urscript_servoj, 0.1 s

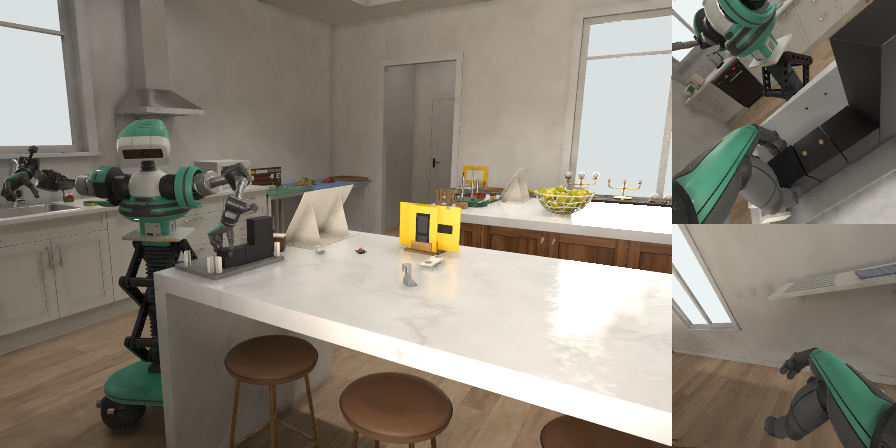R joints 82 99 -55 128 93 -48 78, 460 -275 291, 33 69 -64, 90 -43 0, 64, tips 15 7 125, 23 86 126, 6 86 125, -10 40 66, -21 39 59. L joints -52 119 33 61 142 -102 -135, 416 485 81, 0 2 -100, 55 84 1, 43, tips 16 -15 124, 24 -73 125, 7 -73 125, -10 -43 56, -22 -41 51. Torso joints 284. Base. Camera 2080 1088 519, -98 -10 -19, -10 99 0
servoj([1.4242, 1.7295, -0.9534, 2.2284, 1.6189, -0.8442, 1.3553]) # right
rq_move(85) # right
set_thumb([0.015, 0.007, 0.125]) # right
set_index([0.023, 0.086, 0.126]) # right
set_middle([0.006, 0.086, 0.125]) # right
set_ring([-0.010, 0.040, 0.066]) # right
set_little([-0.021, 0.039, 0.059]) # right
servoj([-0.9086, 2.0696, 0.5820, 1.0648, 2.4776, -1.7750, -2.3612]) # left
rq_move(142) # left
set_thumb([0.016, -0.015, 0.124]) # left
set_index([0.024, -0.073, 0.125]) # left
set_middle([0.007, -0.073, 0.125]) # left
set_ring([-0.010, -0.043, 0.056]) # left
set_little([-0.022, -0.041, 0.051]) # left
set_torso([0.284])
set_base([0.000, 0.000, 0.0000])

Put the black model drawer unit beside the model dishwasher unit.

servoj([1.4240, 1.7282, -0.9533, 2.2278, 1.6179, -0.8448, 1.3559]) # right
servoj([-0.9262, 2.0727, 0.5838, 1.0561, 2.4809, -1.7673, -2.3715]) # left
rq_move(181) # left
set_thumb([0.017, -0.037, 0.120]) # left
set_index([0.023, -0.063, 0.123]) # left
set_middle([0.006, -0.062, 0.121]) # left
set_ring([-0.010, -0.042, 0.056]) # left
set_little([-0.021, -0.041, 0.051]) # left
set_base([0.000, 0.000, 0.0001])
